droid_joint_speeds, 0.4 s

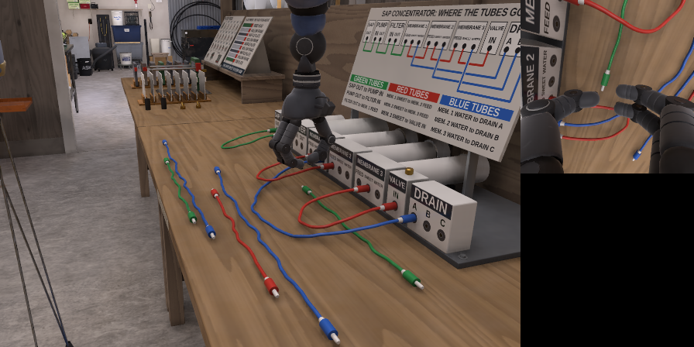R joints 99 59 -124 100 -64 0 -48, 707 -494 69, -1 0 -100, -100 5 1, 22, tips 0 -23 159, 15 22 160, -15 22 160. Torso joints 831. Base. Camera 63 -1277 391, 53 79 -32, 83 -56 0

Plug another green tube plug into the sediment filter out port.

[-0.22, 0.05, 0.02, -0.21, 0.24, 0.12, -0.22, 0.85, 0.000, 0.000, 0.000, 0.000, 0.000, 0.000, 0.000, 0.000, 0.000, 0.000, 0.000, 0.000, 0.000]
